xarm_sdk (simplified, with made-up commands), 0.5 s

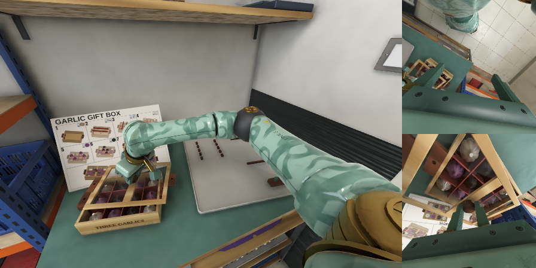R 595 -120 128, 37 17 -91, -42 91 0, 26. L 311 155 417, 0 0 -100, 0 100 0, 110. Base. Head -40 32. Camera 161 -58 534, 65 -55 -53, -65 -76 0
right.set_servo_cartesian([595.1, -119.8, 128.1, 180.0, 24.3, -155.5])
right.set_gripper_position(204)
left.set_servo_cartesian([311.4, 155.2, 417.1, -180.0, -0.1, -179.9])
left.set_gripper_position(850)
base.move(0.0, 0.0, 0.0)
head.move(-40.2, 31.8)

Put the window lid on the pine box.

right.set_servo_cartesian([605.4, -82.0, 125.4, 179.8, 24.6, -150.6])
right.set_gripper_position(0)
left.set_servo_cartesian([310.8, 155.3, 416.9, -179.9, -0.1, -179.9])
base.move(-0.1, 0.1, 0.0)
